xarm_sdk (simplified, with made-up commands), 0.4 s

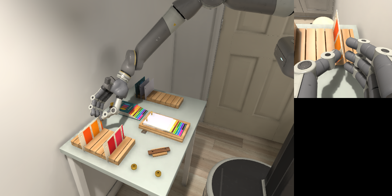R 806 332 105, 30 66 -69, 95 -25 17, 7, tips 0 -16 176, 30 14 178, 0 14 178, -30 14 178. Base. Camera 369 869 599, 32 -79 -53, -93 -37 -1
arm.set_servo_cartesian([806.0, 331.8, 105.1, 165.9, -44.9, 85.1])
arm.set_gripper_position(38)
arm.move_thumb(0.0, -16.3, 175.9)
arm.move_index(30.3, 14.2, 177.9)
arm.move_middle(0.0, 13.9, 178.3)
arm.move_ring(-30.3, 13.8, 178.0)
base.move(0.0, 0.0, 0.0)

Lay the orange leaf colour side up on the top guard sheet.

arm.set_servo_cartesian([800.8, 332.4, 97.8, 165.7, -45.0, 85.2])
arm.set_gripper_position(39)
arm.move_thumb(0.0, -16.2, 176.0)
arm.move_index(30.3, 13.9, 177.9)
arm.move_middle(0.0, 13.8, 178.3)
arm.move_ring(-30.3, 13.9, 177.9)
